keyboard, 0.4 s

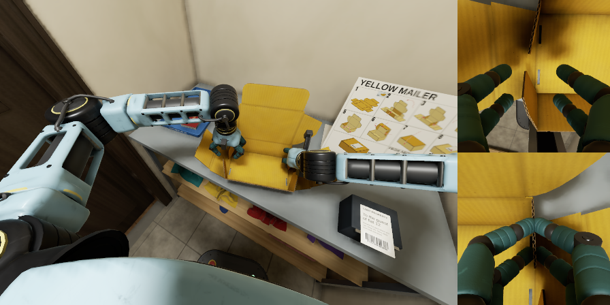R 244 466 348, 13 73 67, 98 0 -20, 0, tips 19 -4 128, 19 5 129, -19 7 130, -19 -5 130. L -2 426 344, 4 98 18, 98 0 -20, 45, tips 19 31 131, 19 -30 131, -19 -31 131, -19 31 132. Base. Head 14 52. Camera 1359, 0 79 62, 100 0 0

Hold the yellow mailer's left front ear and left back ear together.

L> d1 f55 w12 e1 x17 thumb 0 -7 0 index 0 6 0 middle 0 6 0 ring 0 -7 0
